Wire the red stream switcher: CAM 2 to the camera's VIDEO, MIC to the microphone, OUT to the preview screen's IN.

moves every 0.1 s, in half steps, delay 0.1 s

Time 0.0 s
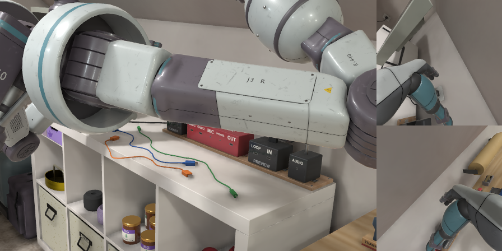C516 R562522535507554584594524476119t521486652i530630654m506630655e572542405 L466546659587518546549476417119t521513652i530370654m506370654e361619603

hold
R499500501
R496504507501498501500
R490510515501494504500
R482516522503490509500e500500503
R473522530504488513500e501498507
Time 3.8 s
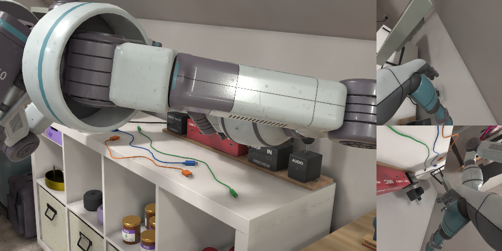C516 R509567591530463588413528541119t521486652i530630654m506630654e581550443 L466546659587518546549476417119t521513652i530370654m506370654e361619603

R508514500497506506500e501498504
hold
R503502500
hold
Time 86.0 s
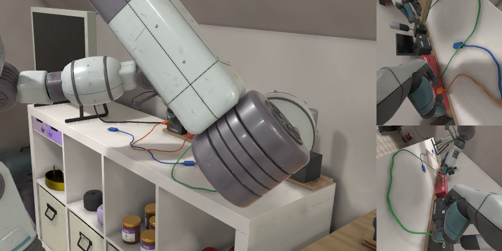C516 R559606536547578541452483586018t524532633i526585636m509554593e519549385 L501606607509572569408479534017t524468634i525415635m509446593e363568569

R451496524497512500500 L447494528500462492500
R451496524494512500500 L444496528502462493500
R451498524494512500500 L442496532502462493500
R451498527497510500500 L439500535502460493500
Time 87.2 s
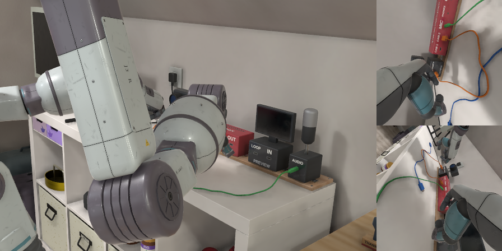C516 R530606551554581525471490595018t524532633i526585636m509554593e481578406 L462605628467575557411495455017t524468634i525415635m509446593e352578546

R455506531497508500500 L432508553499462493500
R456506532497510500500 L433508554499460493500
R456508532496510501500 L433510554499460493500
R455512534496508501500e452514545 L434514553500462494500
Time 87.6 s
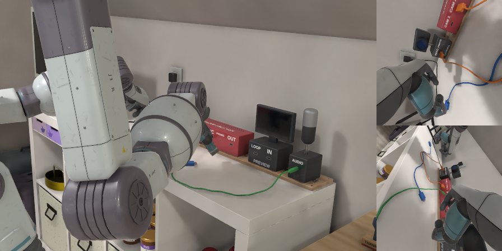C516 R520607557555581519477492597018t524532633i526585636m509554593e469582415 L447607639458578546426500433017t524468634i525415635m509446593e352579541

R458514534496508498500e472508537 L439516552502462493500
R462516533497510500500e493504528 L450518546502464493500
R471518527497510500500e511502523 L463518540500468494500
R479520522497506500500e518500516 L478518529499476496500
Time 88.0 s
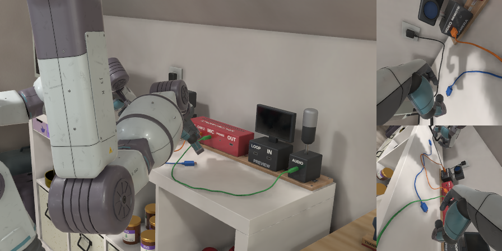C516 R512610564556582514484495599018t524532633i526585636m509554593e463584423 L434610648451580534447503415017t524468634i525415635m509446593e356580540

R490520515497504500500e518498511 L491516517500482497500
R497512508e514498506 L497510508500488497500
R499508501500502500500e508500500
Re504500499
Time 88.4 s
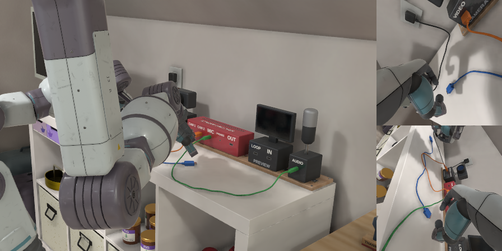C516 R509613567557582510488496599018t524532633i526585636m509554593e466584426 L430613652449582527459504409017t524468634i525415635m509446593e361581540

hold
L501498501
hold
hold
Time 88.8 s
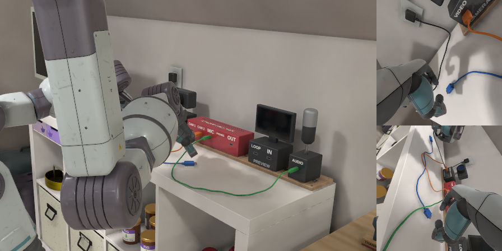C516 R509614567557582510488496599018t524532633i526585636m509554593e466584425 L430613652449582526460504408017t524468634i525415635m509446593e361581540

hold
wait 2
L499500501
hold
hold
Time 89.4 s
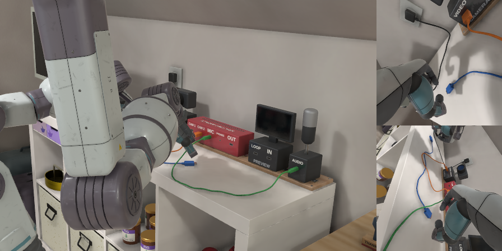C516 R509614567557582510488496599018t524532633i526585636m509554593e466584425 L430613652449582526460504409017t524468634i525415635m509446593e361581540

hold
R506506503e511498500 L503504500
R510512507500502500500e524496502 L506508503
R514520509500504500500e534496504 L508514506501498501500
R514526509501506501500e521498508 L507516507501496501500
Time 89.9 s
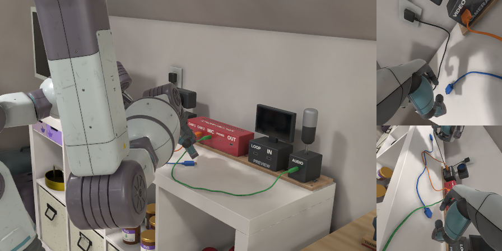C516 R510615568557582510489496599018t524532633i526585636m509554593e468584426 L431614653449582526460504408017t524468634i525415635m509446593e362581540

R511534509500506503500e501502507 L505520506500496500500
R507530507500506500500e490502510 L504518504
R494526503e494500503 L501522501500498500500
R483522499e500500494 L501520501500498500500
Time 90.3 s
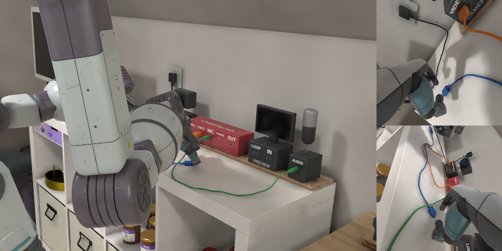C516 R512621569557582507493496600018t524532633i526585636m509554593e470584428 L432618654448582525462504408017t524468634i525415635m509446593e364581541

R477512499e507498493 L501518501500498500500
R479506498e507498493 L501516499
R480500499e504498496 L501510499
R486502497 L499510499
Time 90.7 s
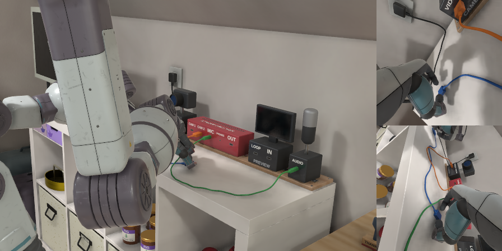C516 R508623569557582507493496600018t524532633i526585636m509554593e471584427 L432622654448582524463504407017t524468634i525415635m509446593e365581540

R492504500 L500512500
R497506500 L500512500
R500508500 L500512500
R500506500 L500508500
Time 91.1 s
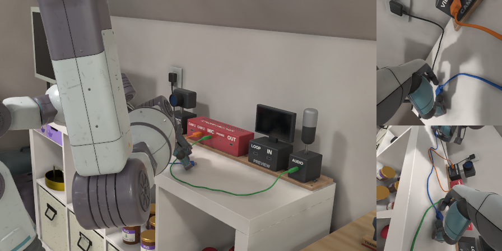C516 R506624569557582507493496600018t524532633i526585636m509554593e470584426 L432624654448582524463504407017t524468634i525415635m509446593e365581540

R500506500 L500506500
hold
Ri499500500 Lt501501500
hold
Lt502501501
Ri500499499 Lt502501501
Rt500501501i500498500 Lt501499501i500502500
Rt501504501i501495500 Lt501496500i501505500
hold
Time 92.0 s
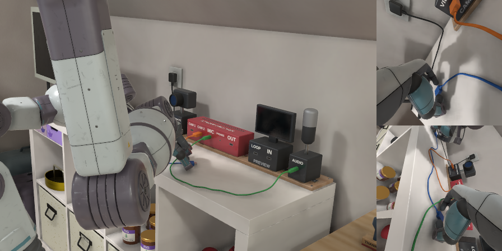C516 R506625569557582507493496600017t523532633i525585635m509554593e470584426 L432624654448582525463504407017t523468633i525415635m509446593e365581540

Rt501504500i501495500 Lt501496500i501505500
Ri501495500 Li501505500
Ri500495500
Rt500502500i500495500 Lt500498500i500505500
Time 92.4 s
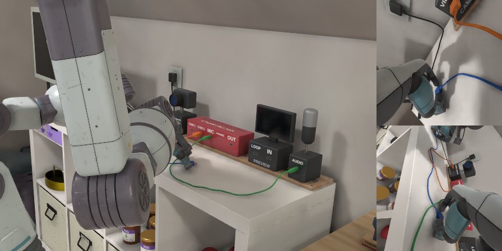C516 R506624569557582507493496600011t524536633i526580635m509554593e470584426 L432624654448582525463505407011t524464633i526420635m509446593e366581540

Rt500502500i500495500 Lt500498500i500505500
Rt500503500 Lt500497500
Ri500495500 Li500504500
Rt501502499i501497499 Lt501499499i501502499
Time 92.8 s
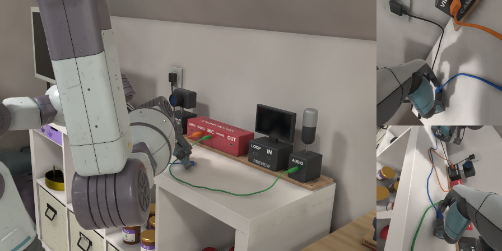C516 R506624569557582507493496600007t524538633i526576635m509554593e470584426 L432624654448582525463505407007t524462633i526424635m509446593e366581540

Rt502508496i502491496m500500497 Lt501493497i501508497m500500497
Rt502514494i503486493m500499496 Lt502488494i503513493m500501496
Rt502515494i503485493 Lt502487494i503513493
Rm500500496 Lt502486494i503515493m500500496
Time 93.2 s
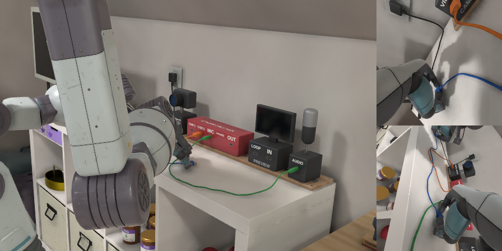C516 R506624569557582507493496600005t524540632i527575635m509554590e470584426 L432624654448582525463505407005t524461632i527425634m509446590e366581540

Ri502485493m500500496 Lm500500496
Rt502515493m500500496 Lm500500496
Rm500500496 Lm500500496
hold
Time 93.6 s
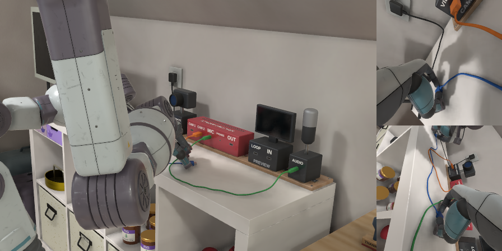C516 R506624569557582507493496600004t524540633i527575635m509554586e470584426 L432624654448582525463505407004t524460632i528426635m509446585e365581540

Rt502515493i503484492m500500496 L500504500m500500496
R501498499 L500498500
R501490499m500501497 L499488499m500499497
R503482497 L499476496
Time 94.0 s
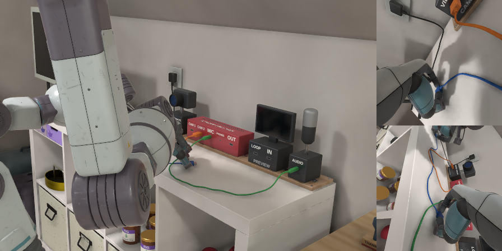C516 R506624569557582507493496600004t524540633i527574635m509554581e470584426 L432624654448582525463504407004t524460632i528426635m509446581e366581540

R504478496t501512495i502487494m500501498 L499464493t501489496i501511495m500499498
R509474483t501508497i502491496m500501498 L495454477t501494498i501507497m500499498
R515470472t501507497i502492497 L493446457i501506497
R527466456 L491444432500504500500i501507497
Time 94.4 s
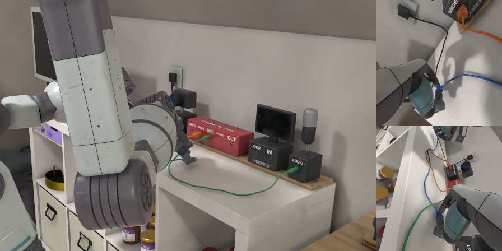C516 R507620568557582507493496600005t524540633i527574635m509555579e472583425 L432617652448582525463505407005t524461633i527426635m509445579e365581539

R536468442500498500500 L489448412500510500500t501492497i501509496
R543472429500494500500t501508497i501491496 L488458396499518501500t501490496i501510495m500500501
R544478427499492501500i501492496 L490466389499524501500t501489495i502512494e427502445
R546482427499492501500i501491496 L494474388499528501500t501487494i502513493e418496448
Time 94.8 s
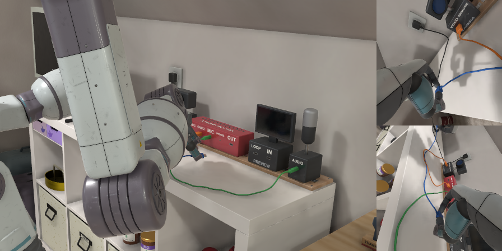C516 R514613557557582508491496600005t524540633i527574636m509556578e479580414 L430607636451582528457505410005t524461633i527426635m509444578e356583529

R548486425500490500500 L498478390499532501500t502485493i503514492
R551488425500490500500i501492496 L504482390500534500500
R551490425500488500500t501509496i501490495 L509486390500536500500
R548494431499488501500t501508497i501492496 L516490397499538501500t502486494
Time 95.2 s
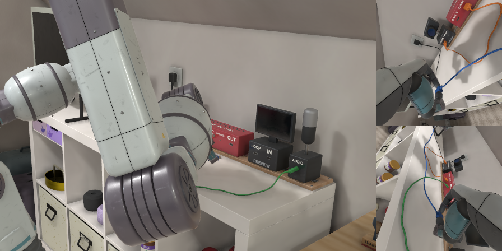C516 R522610544557582512485496599005t524540633i527574636m509556578e491571397 L430602617457582537440505420005t524461633i527426635m509444579e340581519

R545496439500488500500i502491496 L524492409499540501500
R537500452499488501500i502492496 L534494422499540501500
R530500464499488501500 L542494434499540499500e460482521
R523498478500488500500 L551494444499540499500
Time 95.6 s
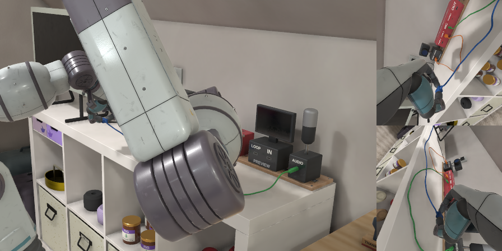C516 R532609529555582517476496597005t524540633i527574636m509556578e503558382 L435599595469582549419505441005t524460633i527426635m509444579e327578514

R516500488500488500500 L557498450497540500500
R514496495500488500500 L564496457497540500500
R516494499500488500500 L568498461499540499500
R514494503499488501500 L572498469499542499500
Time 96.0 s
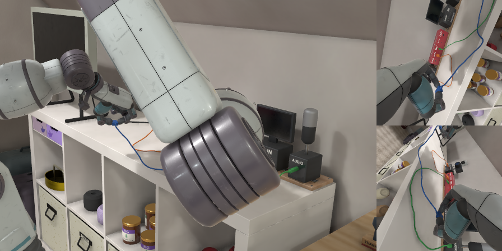C516 R536608526554582522468496595005t524540633i527574636m509556578e512550378 L447598585483582555406504466005t524460633i527426635m509444579e324576522

R514492506500488503500 L575498471499542499500
R517488512501488501500i501491496 L579498479499542499500
R515490513500488500500i501492496 L581500482499540499500
R518490516500488500500 L585500486499540499500
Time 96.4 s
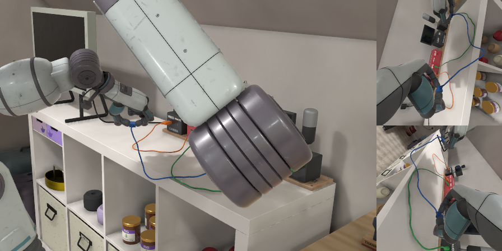C516 R539606527551582526461496592005t524540633i527574636m509556578e520544379 L461597579498582557401504490005t524460633i527426635m509444579e327575534

R516490518499488501500 L588502489496542498500
R519488520499488501500i501491496 L589504493496542498500
R518488525501488501500i501492497 L592502499499542499500
R520490528501486501500 L593504503499542499500
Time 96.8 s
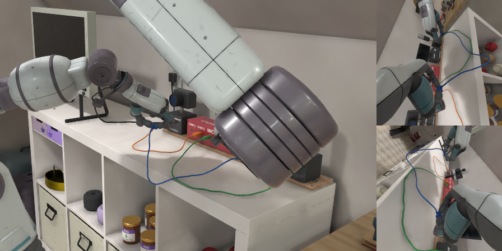C516 R542604531549582529454496589005t524540633i527574636m509556578e528538382 L479597576514582555402504518005t524460633i527426635m509444579e337573551

R520490528501486501500 L595504508499542499500
R524488532500488500500i502491496 L596506512497542500500
R524490535500488500500i502492496 L599506515497540500500
R528492539499488501500 L598508520496540498500
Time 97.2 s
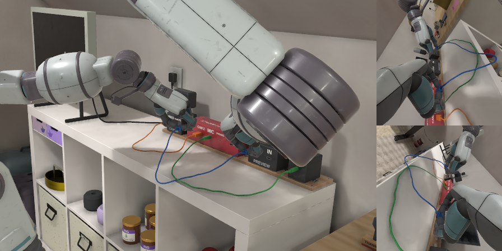C516 R547601538546582534445496583005t524539633i527574636m509556578e536534388 L501598576530582548412504548005t524460633i527426635m509444579e351567569

R530494541500488503500i501491496 L597510525496540498500
R531498539501488501500i501492496 L587512531499538499500
R530502535500490500500 L574512532499532499500
R527506529500494500500i501492496 L554512529499520499500
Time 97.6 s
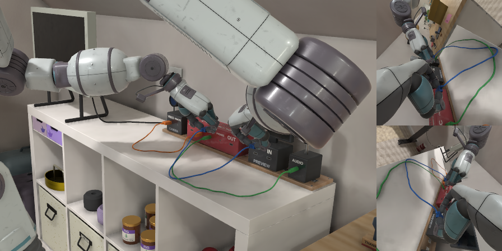C516 R553600546543582538438496579005t524539633i527574636m509556578e542531396 L520600580542582538428505569005t524460633i527426635m509444579e369558584

R522506523 L539508524499510499500
R514504512 L519506512
Lt502490496i502511494m500500499
Lt501494498i500507496
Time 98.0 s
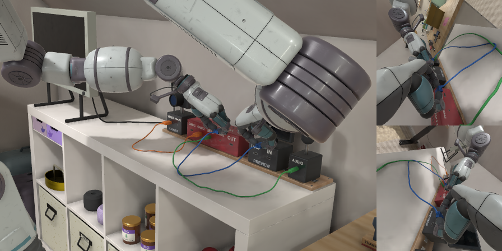C516 R557601551542582539436496577005t524539633i527574636m509556578e544531402 L529602584546582533435506576005t524460633i527426635m509444579e378553589

Lt501495498
hold
Li501506497
hold
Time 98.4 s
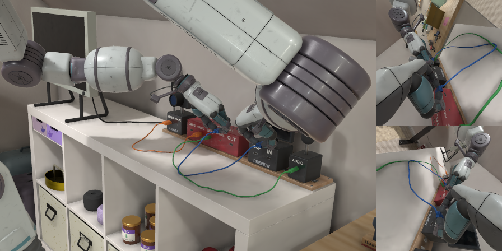C516 R557601551542582539436495577005t524539633i527574636m509556578e544531402 L529601584546582533435506576006t525461633i527426635m509444578e378553589

hold
R500502500
hold
R497502500 L500502500
hold
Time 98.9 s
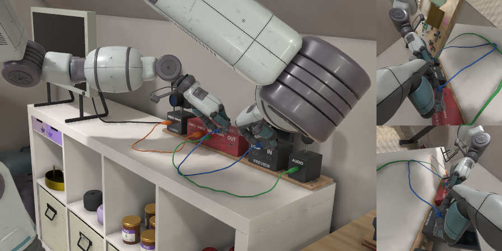C516 R558601551542582539436496577005t524539633i527574636m509556578e544531402 L529601584546582533435506576006t525461633i527426635m509444578e378553589

hold
hold
R503510500 L506508495
R504524502499500501500 L512520489499500501500
R503538503497498503500 L516536488497502503500
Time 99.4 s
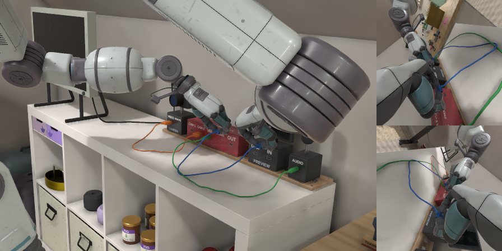C516 R557603551542582539436496577005t524539633i527574636m509556578e544531402 L530603584546582533435506576006t525461633i527426635m509444578e378553588

R504540504498498504500 L514542492
R504540504 L511542498499502501500
R505532506500500503500 L510538499
R505522506497500503500 L510524505499500501500
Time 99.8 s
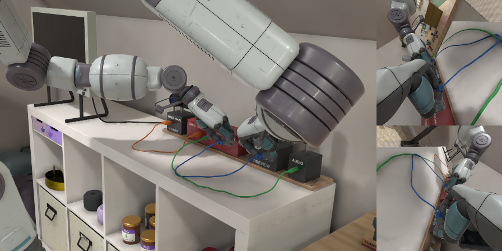C516 R558611552540583539436495576005t524539633i527574636m509556578e543533405 L533611582545584531436506576006t525461633i527426635m509444578e382555586

R508514506 L510516507
R505508506 L508508509499500501500
R504504504 L507504504
R506500503 L506498503
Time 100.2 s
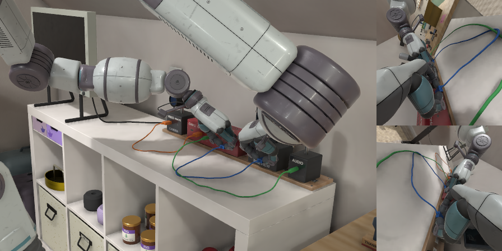C516 R560614553539584538436495576005t524539633i527574636m509556578e543535407 L534614584545584530436507576006t525461633i527426635m509444578e385555585

R506498503 L504498504
R507498504 L505498506
R507500507 L507500504
L506500503
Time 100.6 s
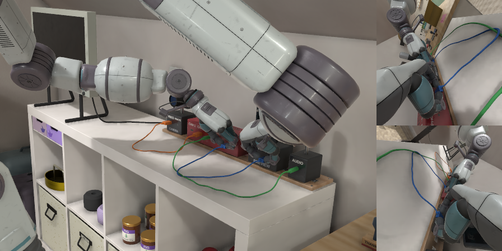C516 R561613554539584538436495577005t524539633i527574636m509556578e543535408 L535614584545584530436507576006t525461633i527426635m509444578e386555586

Rt500509496i502491496 Lt500493498i501507497m500500501
Rt500510495i502490495 Lt500491497i502508496
Rt500512494i502488494 Lt500490496i502510495
Rt500514494i502487493 Lt500488495i502511494
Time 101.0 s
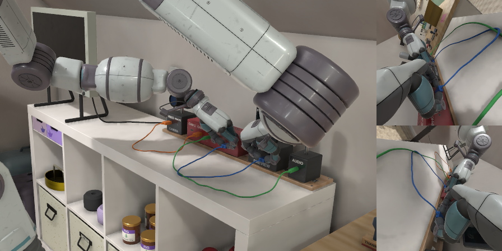C516 R561613554539584538436495577005t524539633i527574636m509556578e544535409 L536614585545584530436507576005t525461633i527426635m509444579e386555586

Rt501515493i503486492 Lt500487494i502513493
Rt501518492i503483491m500500501 Lt501484493i503515492
R504500504501500499500t502519491i504482490 L504500504503500497500t501483492i503516491
R507502504504500496500 L507502507503500494500
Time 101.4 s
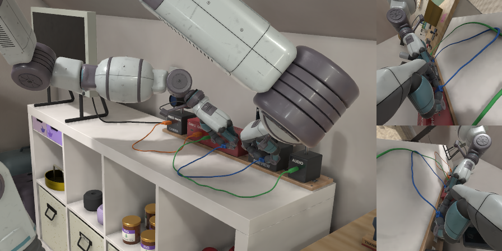C516 R561613554539584538436495577005t524539633i527574636m509556578e544535409 L536614585545584530436507576005t525461633i527426635m509444579e386555586

R508502506506500495500 L507502507503500494500
R510502507506500495500 L508502509504500496500
R511502509504500493500 L511502512506500495500
R511502509504500493500 L511502512504498493500
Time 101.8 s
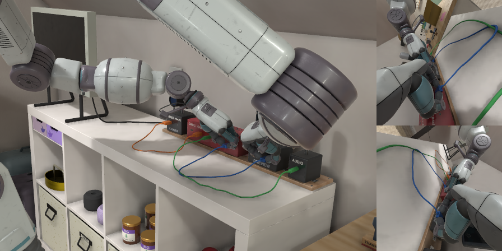C516 R562614555542581541436495576005t524539633i527574636m509556579e543536408 L537614585548582533436506577005t525461633i527426635m509444579e386556585

R514502509504500493500 L510504510503498494500
R517502512 L512504513503500494500
R519504515 L514504515503500497500
R522504515 L515504516
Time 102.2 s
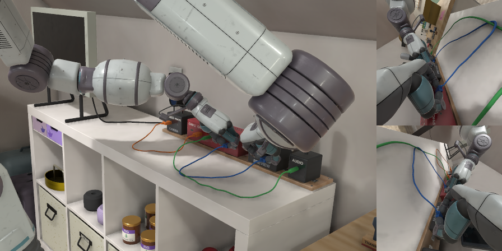C516 R562613555544579542435495576005t525539633i527574635m509556579e542537408 L537614586551579535436507577005t526461632i527426635m509444579e385556584

R525504518 L518504519
R526504519 L519506520
L520506522
L522506523
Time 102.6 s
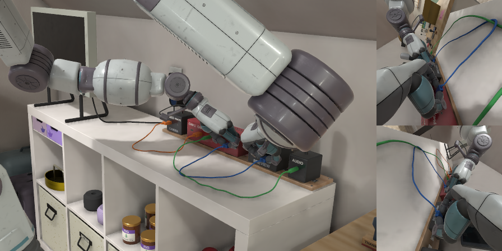C516 R563613556544579542435496576006t527539633i527574635m509556579e542537409 L537614586550579535436507577006t527461632i527426634m509444579e386556584

hold
hold
L518508519
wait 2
R515504510 L511506512
R506504503 L501504504
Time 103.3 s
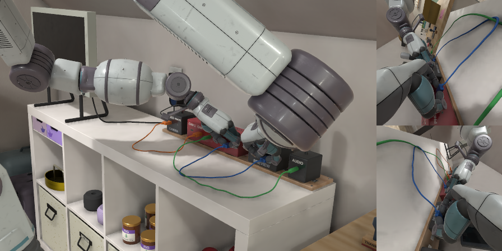C516 R563613556545579543435496576006t527539632i527574635m509556579e542537409 L538614587551579535436507577006t528461632i527426634m509444579e386556584

R499502499 L496504498
R495502494 L493504496
R495502494 L493504496
hold
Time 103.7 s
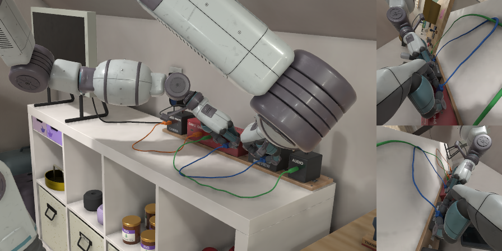C516 R562613555545579543436495576005t525539633i527574636m509556579e542536407 L538614586551579536436507576005t526461632i527426635m509444579e385556584

R497500500500500500500t502517492i503483490m500500499
Rt503519491i504481489
Lt502483492
hold
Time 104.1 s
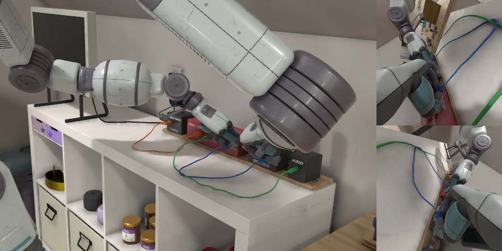C516 R562614555545579543436495576005t524540633i526574636m509556578e542537407 L537614586550579535436507576005t525461632i527426635m509444579e384556584

Rt502515493i503486492 Lt502487494i503513493
R499498499t501505498i501495498 L499498499t501496498i501505498
R500498500t500499500i500501500 Lt500501500i500499500
R501496501 L501496499
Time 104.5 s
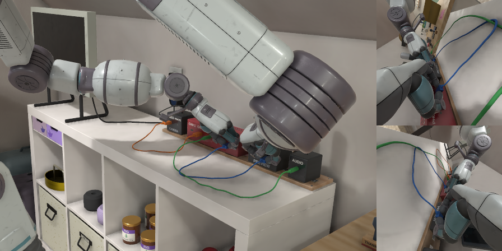C516 R562614555545579543436495576005t525539633i527574636m509556578e542537407 L537614586550579535436507576005t525461632i527426635m509444579e384557584

R501494501t500499500i500501500
Rt500499500i500501500 L501492499t500501500i500499500
R499494499t500497500i500503500 L499492499t500503500i500497500
R493490496t500493500i499508499m500499504 L493490496t500507500i499492499m500501504
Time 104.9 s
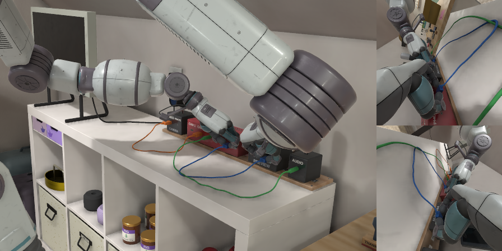C516 R562613555545579543436495576008t525538633i526576637m509556578e542536407 L537613586550579535436507576008t525463633i527424636m509444579e384557584

R489486491t500493500m500498508 L489488491t499506500m500500507
R484480485t499497500m500499511 L482480487t499502501m500500507
R477474481t500501500m500499509 L477472481m500500508
R468468475m500500507 L468468475m500500507
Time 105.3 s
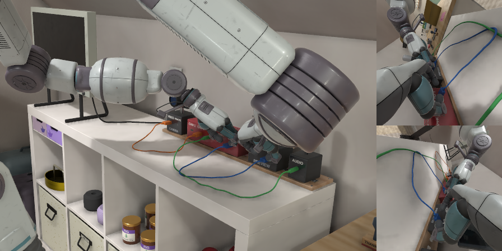C516 R560610553545579543436495576017t524532633i525584636m509554587e542535404 L535610584550579535436507576017t524468633i526416635m509445586e382557585

R463464469t500501500 L464464470i500500501m500501506
R463458469i500499500m500501502 L463462469
R464462470 L463462472
R473470476 L471470475
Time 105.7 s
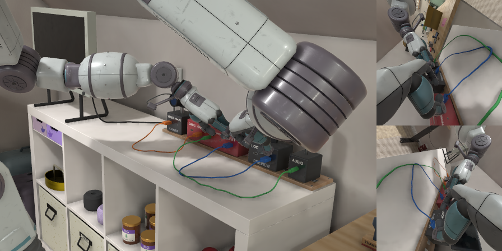C516 R552602547545579543436495576016t524533633i525584636m509554592e541533397 L527603578550579535436507576016t524467634i526416635m509446593e375557585

R479480484 L479480484
R489490491 L492490491
L497496497
hold
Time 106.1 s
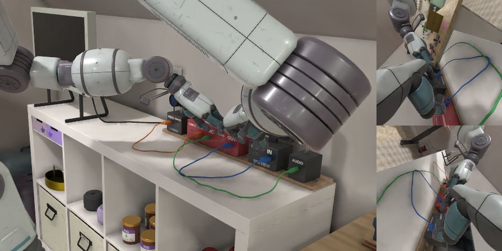C516 R548599543545579543436495576016t524533633i526583636m509554593e540531392 L524599575550579535436507576016t524467634i526416636m509446593e370557585

hold
hold
hold
hold
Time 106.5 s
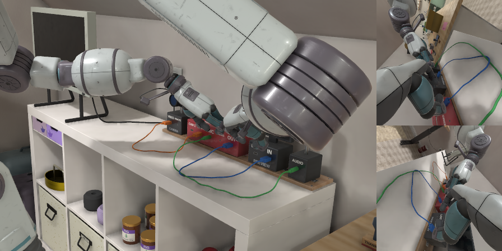C516 R549599544545579543436495576016t524533633i526583636m509554593e540531392 L524599575550579535436507576016t524467634i526416636m509446593e370557585

hold
hold
hold
hold
